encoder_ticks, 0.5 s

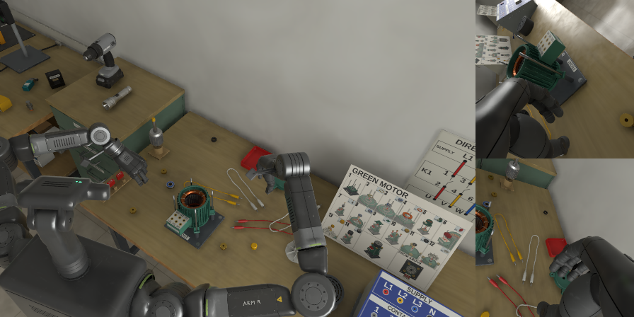R joints 129 70 -101 98 109 -74 -5, 470 -328 351, 0 0 -100, 82 57 0, 44, tips 15 17 124, 21 76 125, 4 76 125, -12 77 121, -28 79 109. L joints 98 51 -97 99 121 -58 -72, 465 142 157, 21 -7 -98, 28 96 -1, 26, tips 15 -26 125, 23 -68 125, 6 -67 125, -10 -40 66, -22 -39 59. Torso joints 262. Base. Camera -213 -424 1225, 64 18 -75, 32 -94 5
3520,2839,903,3160,3288,1207,1992,44,15,17,124,21,76,125,4,76,125,-12,77,121,-28,79,109,3158,2627,946,3178,3430,1386,1232,26,15,-26,125,23,-68,125,6,-67,125,-10,-40,66,-22,-39,59,262,0,0,2048

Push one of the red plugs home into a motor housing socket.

3523,2837,903,3160,3285,1205,1996,45,15,16,124,21,76,125,4,77,125,-12,76,121,-28,79,109,3089,2581,937,2866,3518,1193,1007,26,15,-26,125,23,-68,125,6,-68,125,-10,-40,67,-21,-39,59,261,0,0,2048
